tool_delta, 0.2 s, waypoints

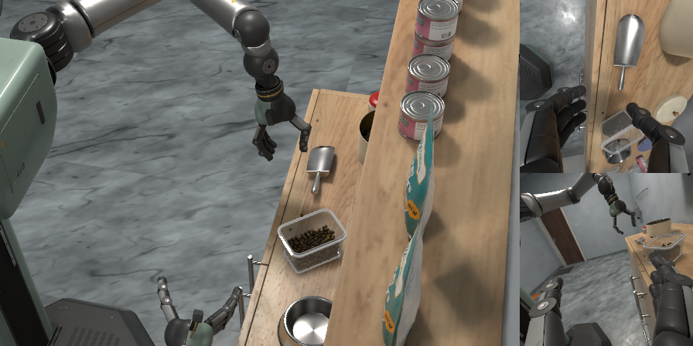R -168 1402 971, 12 7 99, 96 23 -14, 126, tips 0 -75 145, 23 74 147, 0 74 147, -23 74 147. L 15 1399 1367, 22 96 -17, 95 -25 -17, 59, tips 0 39 145, 23 -38 146, 0 -38 146, -23 -38 146. Camera 1531, -2 74 68, 100 3 0

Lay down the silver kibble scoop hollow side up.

done
